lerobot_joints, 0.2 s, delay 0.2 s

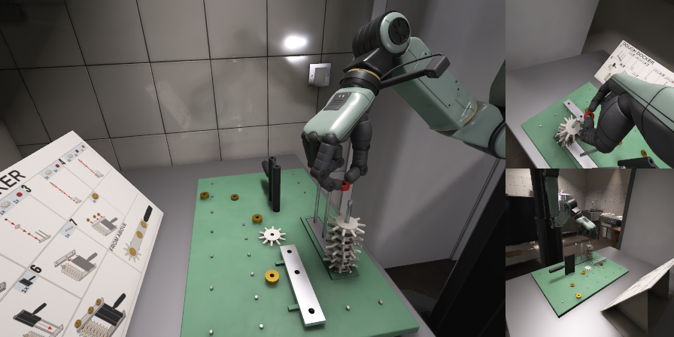R joints -3 0 128 24 -96 -13, 487 134 201, -10 18 -98, 87 49 0, 6, tips 22 37 128, 24 71 131, 8 53 78, -13 50 69. Torso joints 816. Base. Camera 631 481 422, 2 -89 -46, -100 0 -4
{"j1.pos": -2.9, "j2.pos": 0.0, "j3.pos": 127.6, "j4.pos": 24.3, "j5.pos": -96.0, "j6.pos": -12.7, "grip.pos": 5, "thumb_x.pos": 22.1, "thumb_y.pos": 37.2, "thumb_z.pos": 128.3, "index_x.pos": 24.0, "index_y.pos": 71.5, "index_z.pos": 130.6, "middle_x.pos": 8.2, "middle_y.pos": 53.4, "middle_z.pos": 78.0, "ring_x.pos": -13.3, "ring_y.pos": 50.4, "ring_z.pos": 69.0, "t1.pos": 815.6, "forward.pos": 0.0, "left.pos": 0.0, "turn_left.pos": 0.0}

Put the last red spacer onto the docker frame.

{"j1.pos": -3.3, "j2.pos": -0.9, "j3.pos": 127.1, "j4.pos": 24.4, "j5.pos": -94.8, "j6.pos": -12.9, "grip.pos": 0, "thumb_x.pos": 22.3, "thumb_y.pos": 39.7, "thumb_z.pos": 127.0, "index_x.pos": 24.1, "index_y.pos": 67.8, "index_z.pos": 129.0, "middle_x.pos": 8.2, "middle_y.pos": 53.5, "middle_z.pos": 78.0, "ring_x.pos": -13.3, "ring_y.pos": 50.4, "ring_z.pos": 68.9, "t1.pos": 815.7, "forward.pos": 0.1, "left.pos": 0.0, "turn_left.pos": 0.0}
